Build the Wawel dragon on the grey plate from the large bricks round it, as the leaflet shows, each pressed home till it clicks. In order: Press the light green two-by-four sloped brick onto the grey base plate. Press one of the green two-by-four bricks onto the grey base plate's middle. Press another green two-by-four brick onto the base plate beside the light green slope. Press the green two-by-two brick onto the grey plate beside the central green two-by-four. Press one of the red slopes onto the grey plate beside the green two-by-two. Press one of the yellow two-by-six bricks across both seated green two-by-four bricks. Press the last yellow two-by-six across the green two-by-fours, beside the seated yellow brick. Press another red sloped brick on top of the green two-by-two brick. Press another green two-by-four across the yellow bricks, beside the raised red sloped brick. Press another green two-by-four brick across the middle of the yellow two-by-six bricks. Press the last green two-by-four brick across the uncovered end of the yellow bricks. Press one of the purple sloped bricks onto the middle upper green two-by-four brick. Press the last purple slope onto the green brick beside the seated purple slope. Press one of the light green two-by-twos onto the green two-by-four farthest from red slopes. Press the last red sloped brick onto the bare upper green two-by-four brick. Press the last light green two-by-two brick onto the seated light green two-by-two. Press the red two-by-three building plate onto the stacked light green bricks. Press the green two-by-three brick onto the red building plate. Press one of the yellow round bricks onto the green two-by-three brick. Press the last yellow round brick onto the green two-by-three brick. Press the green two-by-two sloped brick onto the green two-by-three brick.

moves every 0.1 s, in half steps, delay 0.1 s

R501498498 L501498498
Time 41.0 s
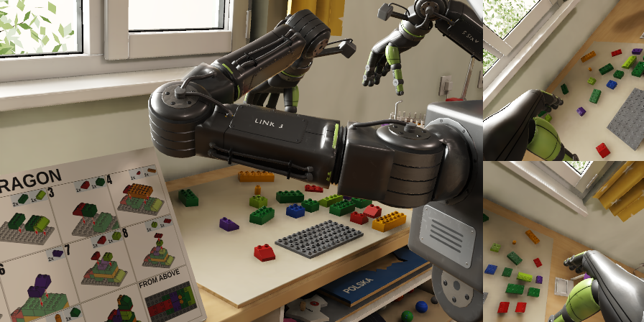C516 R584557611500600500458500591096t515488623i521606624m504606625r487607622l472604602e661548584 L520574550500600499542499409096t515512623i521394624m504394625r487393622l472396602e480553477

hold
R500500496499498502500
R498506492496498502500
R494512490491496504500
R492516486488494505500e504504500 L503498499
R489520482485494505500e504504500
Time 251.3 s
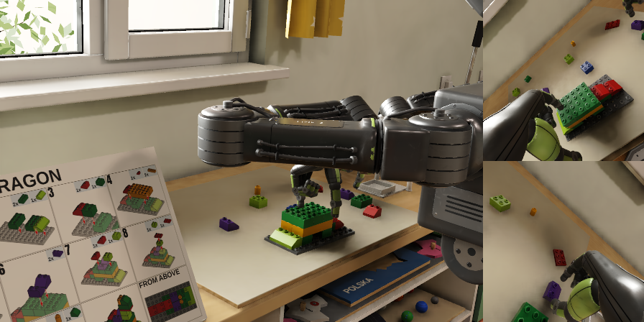C516 R576625641500600499425500566020t515522624i515571626m507544574r490540566l479539559e670561635 L545614557508599491566488426052t515498625i517406626m506456574r490460566l479461560e497563495

L497498500t500495500i499506500
L487492506t500489500i500512500
L471488512501502502500t500489500i500511500
L449496523503502503500t500490500i500510500
L428508536505502503500i500506500m500500499r500500499l500500499
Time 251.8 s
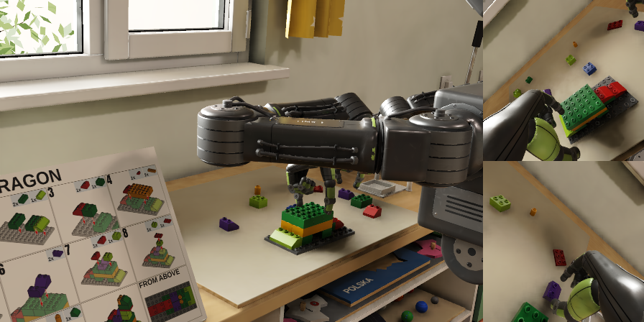C516 R576625641500600499425500566020t515522624i515571626m507544574r490540566l479539559e670561635 L541613559508599492565489425036t515488625i515419626m506456574r490460566l479461560e496562491

L406520547507504505500t500499500m499500500r499500500e496508461
L391526551508504506500t500502500m499500500e497506466
L390530553508504506500t500491498i500511498m500500499r500499499l500499499
L395534550508504506500t500498500i499500500m501500500r500499500l500500501
L413532543508504506500l500500501
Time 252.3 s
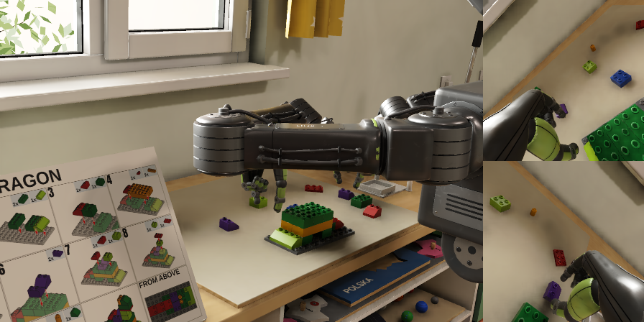C516 R576625641500600499425500566020t515522624i515571626m507544574r490540566l479539559e669561635 L517619571504600496563494423029t515485624i516425625m506456574r490460566l479461559e496564485

L431530533m500500501r500500501
L456526522504502505500i500498500
L475522514
L491512505
hold
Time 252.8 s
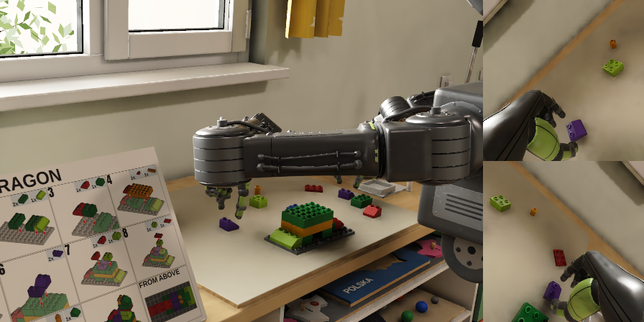C516 R576625641500600499425500566020t515522624i515571626m507544574r490540566l479539559e669561634 L500627580500600500562500421029t515484625i515423625m506456574r490460566l478461560e496569486

L502498499
hold
L502500499t500494500i500505500
L502512499
L504524499500502500500t500494500i500505500e501508504
L504528499t500495500i500505500e501508504
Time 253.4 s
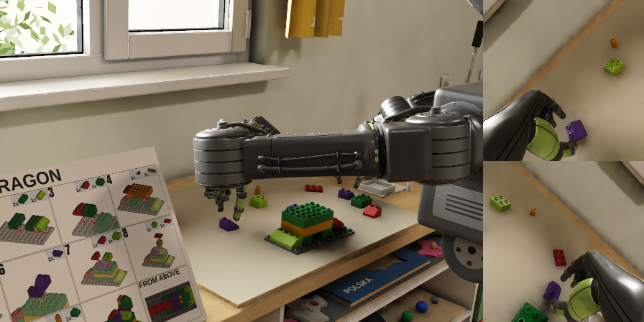C516 R576625641500600499425500566020t515522624i515571626m507544574r490540566l479539559e669561634 L500629580500600500562500421023t515480625i515427625m506456574r490460566l479461560e496570486

L502520499t500495500i500505500e501510502
L499512498t500495500i500505500e501508502
Lt500499500i500506500e500502500
Lt500496499i500504499l500500499
Lt500491498i501508498m500500498r500500497l500500498
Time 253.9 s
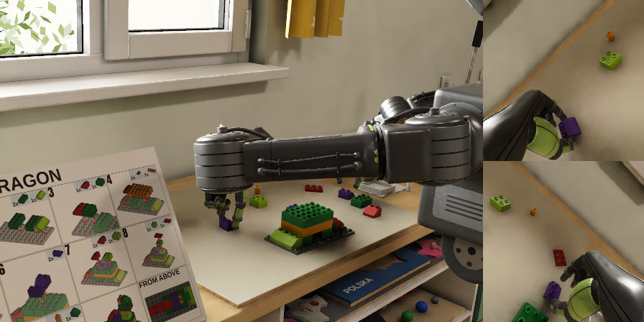C516 R576625641500600499425500566020t515522624i515571626m507544574r490540566l479539559e670561634 L500634580500600500561500421016t515475625i515431626m506456574r490460566l479461560e497571487

Lt501487497i502511497m500500497l501500497
Lm500500497r500500497l501499497
Lt501487497i502512497m500500497r500500497
Li501512497m500500497r500500497l501499498
L502496499m500500497r500500497l500500498
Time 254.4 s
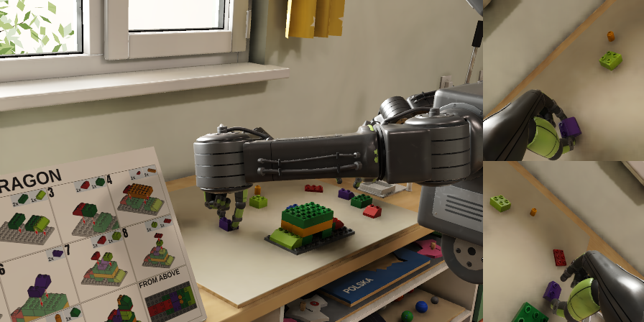C516 R576625641500600499425500566020t515522624i515571626m507544574r490540566l479539559e670561634 L500634580500600500561500421015t515474625i516432625m506456571r490460563l479460556e497571487

L503486497500502500500
L506474498500506500500m500500497r500499497l500500498
L516464497501518502500
L530458495501532502500m500500497r500499497l500499498
L546456492500548500500
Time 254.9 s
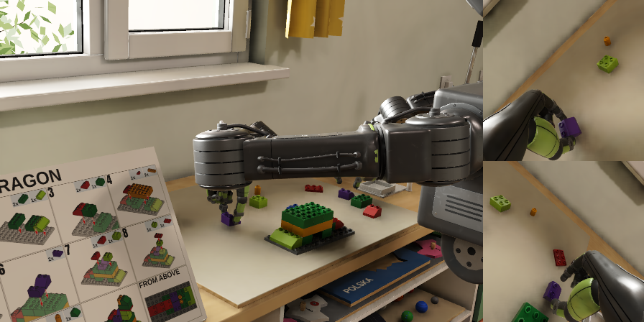C516 R576625641500600499425500566020t515522624i515571626m507544574r490540566l479539559e670561634 L502629580500600500556500417015t515474625i515432625m506456566r490459558l479460553e496569485

L555456490500560500500m500499497r500499498l500499498
L560458490500568500500e498470486
L563460491500572500500e498470489
L566462491500572500500
L566464491500572500500
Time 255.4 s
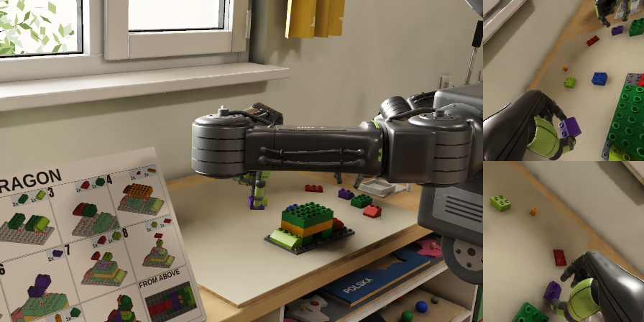C516 R576625641500600499425500566020t515522624i515571626m507544574r490540566l479539559e670561634 L516619577500600500504500400015t515474625i515432625m506455563r490458556l478459551e496562480

L565470489499572498500
L565472489500572500500
L559478492500566500500
L550482491500556500500
L540492492500544500500
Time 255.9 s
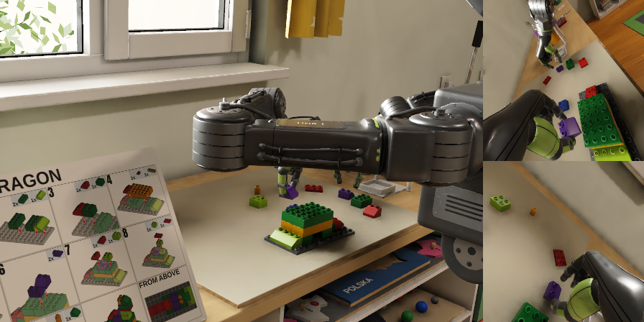C516 R576625641500600499425500566020t515522624i515571626m507544574r490540566l479539559e669561634 L534610575500600501439501420015t515474625i515432625m506455563r490458556l478459551e496562486

L529500494500532500500
L515508495500516500500e502500514
L506516498
L500514497500500500500
L499508498
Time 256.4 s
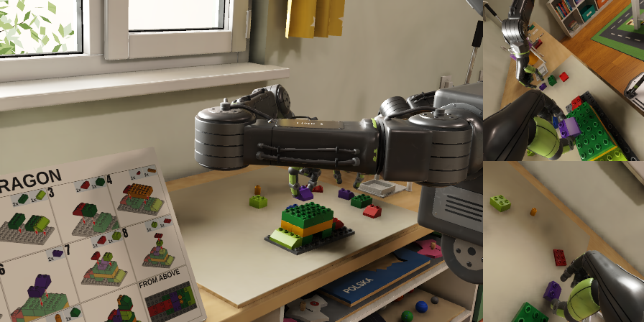C516 R576625641500600499425500566020t515522624i515571626m507544574r490540566l479539559e670561635 L539612574500600501425500433015t515474625i515432625m506455563r490458556l478459551e496563489

L499502498
hold
hold
R499514498502498499500 L503502497499502498500
R497528500 L503506497
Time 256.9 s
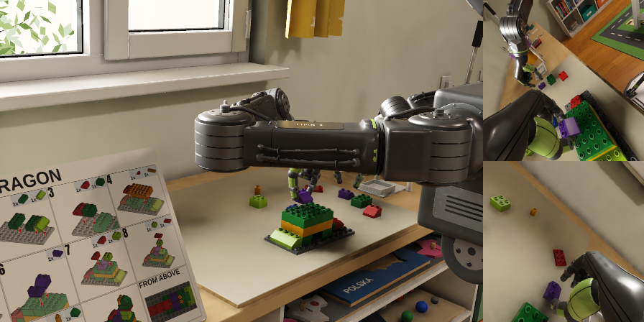C516 R576625641500600500425500566020t515522624i515571626m507544574r490540566l479539559e670561634 L539613574500600501425501434015t515474625i515432625m506455563r490458556l478459551e496563489

R500530500 L500510497
R502522499 L500512497
R502512499 L500510497
L500506497
L500504497
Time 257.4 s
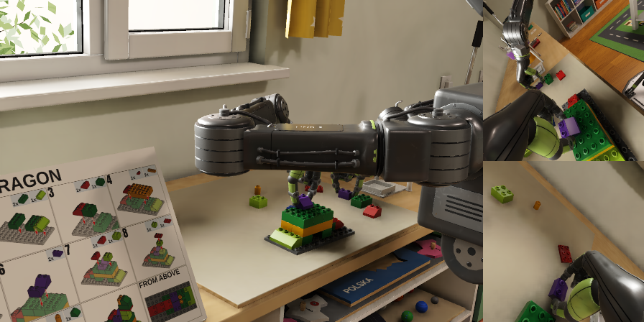C516 R575632641500600500424500565020t515522624i515571626m507544574r490540566l479539559e668564635 L539616574501600500425501434015t515474625i515432625m506455563r490458556l478459551e496565489

R500498497 L502504499
L502504499
L502506499
hold
hold
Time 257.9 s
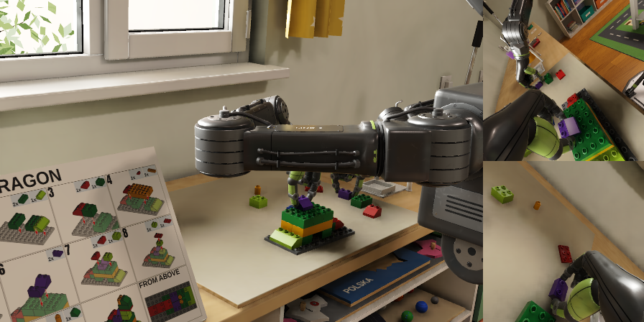C516 R575632641500600500424500565020t515522624i515571626m507544574r490540566l479539559e668564635 L539617574501600500425501434015t515474625i515433625m506455563r490458556l478459551e496565489

hold
L500502497t500494499i501506499
L500500497t499500500i500501500
L500490497t500502500i500498500
L500478497498500501500t500504500i500496500
L500466497494500505500t500509500i500491500m500501503r500501502l500501501
L498464494491500511500i500491500m500501506r500503503l501503503
L483474480486500517500t500505500i500495500r500501506l500502505
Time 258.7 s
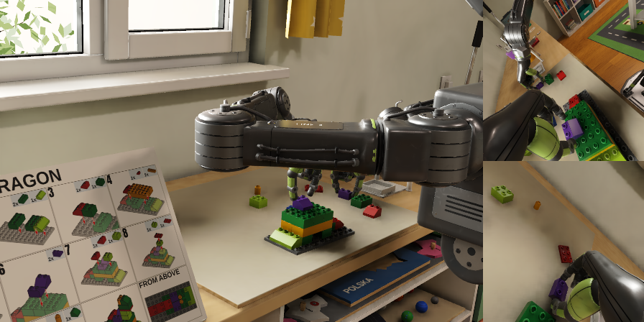C516 R575632641500600500424500565020t515522624i515571626m507544574r490540566l479539559e668564635 L539612574498600497425497434025t515481625i515425626m506456564r491459557l478459552e496563490

L473486468483498520500m500500506
L479498476489498515500m500500506r500501503l500500502
L492508491r500500502l501500502
L500512497r500500502
L502512499r500500502
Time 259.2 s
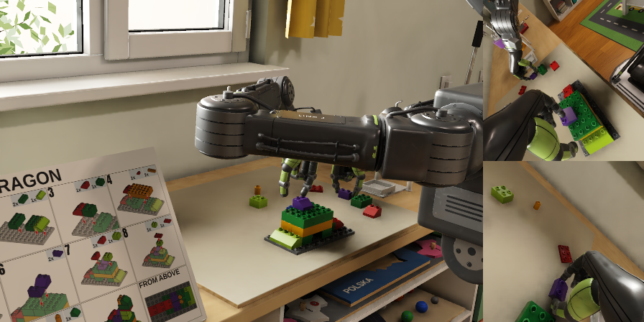C516 R575632641500600500424500565020t515522624i515571626m507544574r490540566l479539559e668564635 L534611569487598488427482435029t515484625i515422626m506457573r491460563l479461557e496558491

L502516499r500500502l500500502e500498500
L500522497e500506503
L499528496r499500502e500514503
L496532495l500500501e500512503
L495532494i500495501m500500501
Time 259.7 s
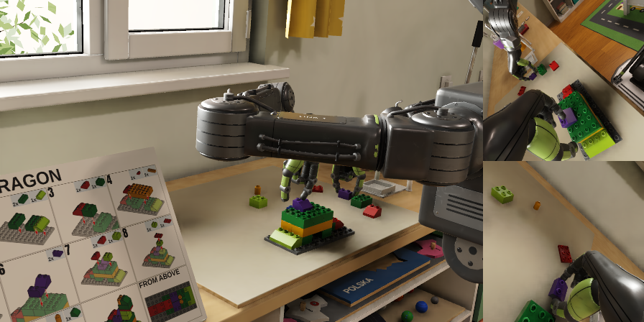C516 R576632641500600500424500565020t515522624i515571626m507544574r490540566l479539559e668564635 L535613570488599490426484434027t515484625i515428624m506456574r490460566l479461559e496559491

L493528492i500492502
L492516491i500491502
L492502491i500489502
L493490492
L498478494i500491501
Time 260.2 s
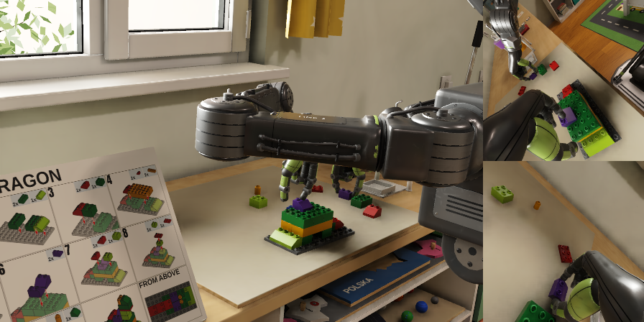C516 R575632641500600500424500565020t515522624i515571626m507544574r490540566l479539559e668564635 L534613569488599489426484434029t515484625i515424626m506456575r490460566l478461560e496559490

L500478497
Li500502500
Li500505499
Li500506499
Rt500505500i500494500
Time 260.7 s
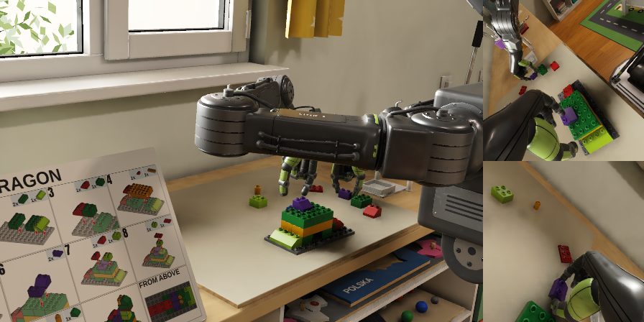C516 R575632641500600500424500565020t515522624i515571626m507544574r490540566l479539559e668564635 L534610569487598488426482435030t515484625i515421626m506456575r490460566l478461560e496557490

hold
R502500499t500505500i500494500
Rt500503499i500496499
R502498499t500507498i501492497m500500498r500501499l500501499 L502498499
Rt500511497i501488496m500500497r500500497l501500497
Rt501512497m500500497
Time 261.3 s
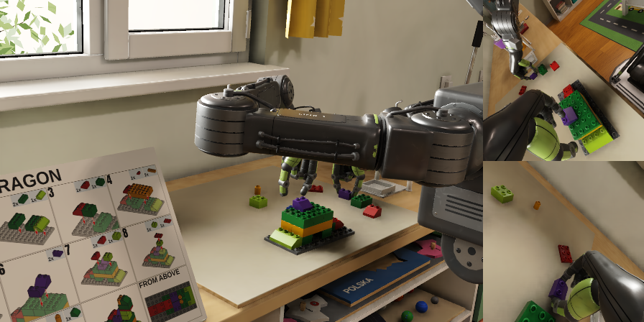C516 R575632641500600500424500565016t515524624i515567625m507544573r490540565l478539559e668564635 L534610569487598488426482435029t515484625i515423625m506456575r490460566l478461560e496557490

Rm500500497r500500497l501501497
Rm500500497r500500497l501501497
R500496497m500500497 L500496500t500499500i500501500
R499484496m500500497r500500497l500500498 L497492508i499500500
R498472491501496502500 L491490523502500499500
